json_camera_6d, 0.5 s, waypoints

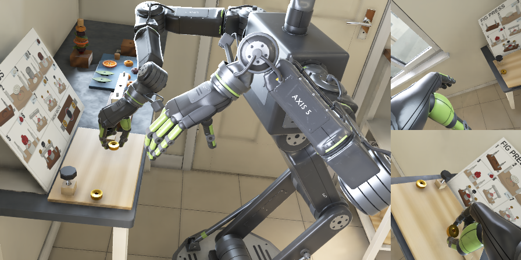R -229 39 1230, -14 81 57, -90 13 -41, 13, tips 15 26 124, 15 65 125, 7 44 65, -10 41 57, -22 41 52. L -25 28 816, -13 82 56, 96 -5 28, 96, tips 15 12 123, 21 -106 124, 4 -106 125, -13 -107 122, -28 -104 102. Base. Camera 806, 13 -82 -56
{"right": {"position": [-0.229, 0.039, 1.230], "rotation": [0.410, 0.568, -0.714, -0.902, 0.133, -0.411], "gripper": 0.013, "thumb": [0.015, 0.026, 0.124], "index": [0.015, 0.065, 0.125], "middle": [0.007, 0.044, 0.065], "ring": [-0.010, 0.041, 0.057], "little": [-0.022, 0.041, 0.052]}, "left": {"position": [-0.025, 0.028, 0.816], "rotation": [-0.257, -0.576, 0.776, 0.958, -0.045, 0.284], "gripper": 0.096, "thumb": [0.015, 0.012, 0.123], "index": [0.021, -0.106, 0.124], "middle": [0.004, -0.106, 0.125], "ring": [-0.013, -0.107, 0.122], "little": [-0.028, -0.104, 0.102]}, "base": [0.000, 0.000, 0.000]}

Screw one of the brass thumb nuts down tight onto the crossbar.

{"right": {"position": [-0.231, -0.067, 1.289], "rotation": [0.547, 0.534, -0.645, -0.827, 0.226, -0.514], "gripper": 0.000, "thumb": [0.016, 0.039, 0.121], "index": [0.017, 0.052, 0.121], "middle": [0.007, 0.044, 0.063], "ring": [-0.010, 0.043, 0.056], "little": [-0.021, 0.041, 0.051]}, "left": {"position": [-0.025, 0.026, 0.817], "rotation": [-0.258, -0.576, 0.776, 0.958, -0.045, 0.284], "gripper": 0.096, "thumb": [0.015, 0.012, 0.123], "index": [0.021, -0.106, 0.124], "middle": [0.004, -0.106, 0.125], "ring": [-0.013, -0.107, 0.122], "little": [-0.028, -0.104, 0.102]}, "base": [0.000, 0.000, 0.000]}
